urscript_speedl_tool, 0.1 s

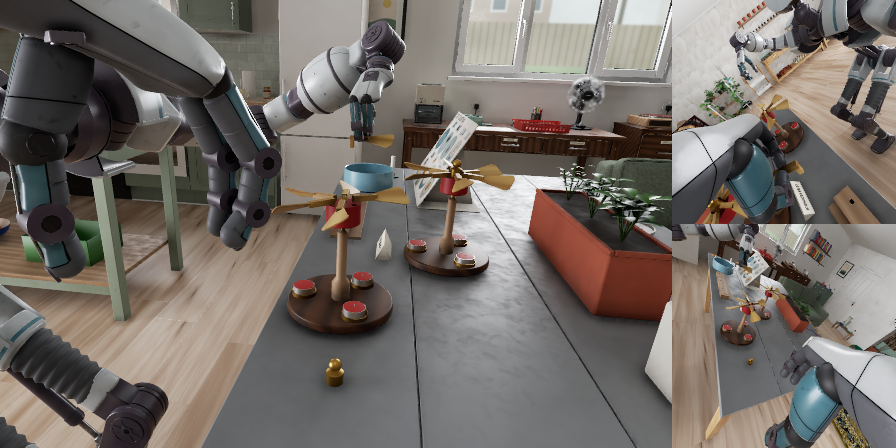R -115 103 263, 0 100 0, 79 0 61, 80, tips 21 8 153, 34 108 155, 9 108 155. L 70 160 1018, 3 100 -6, 26 5 96, 0, tips 25 -45 132, 28 -70 135, 9 -56 79. Base. Camera 406, 1 34 94, 100 -3 0

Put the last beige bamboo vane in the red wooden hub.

speedl(in_tool([0.000, 0.000, 0.000, 0.00, 0.00, 0.00]), a=5) # right
rq_move(83) # right
set_thumb([0.000, 0.000, 0.000]) # right
set_index([0.000, 0.000, 0.000]) # right
set_middle([0.000, 0.000, 0.000]) # right
speedl(in_tool([-0.066, -0.259, 0.021, 0.01, 0.00, 0.20]), a=5) # left
rq_move(255) # left
set_thumb([0.000, 0.000, 0.000]) # left
set_index([0.000, 0.000, 0.000]) # left
set_middle([0.000, 0.000, 0.000]) # left
set_base([0.000, 0.000, 0.00])
